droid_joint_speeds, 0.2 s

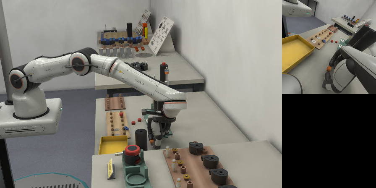R joints 32 66 46 -115 -119 94, 615 -259 -1, -15 -1 -99, -8 100 0, 18, tips 24 38 154, 24 95 156, 9 62 105, -14 57 94, -30 56 85. Torso joints 397. Base. Camera 425 -1483 701, 11 93 -35, 99 -13 -3

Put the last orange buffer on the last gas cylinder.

[0.00, 0.00, 0.00, 0.00, 0.00, 0.00, 0.90, 0.002, 0.026, -0.001, 0.004, -0.015, 0.000, 0.000, 0.000, 0.000, 0.000, 0.000, 0.000, 0.000, 0.000, 0.000, 0.000, 0.000, 0.000, 0.00]
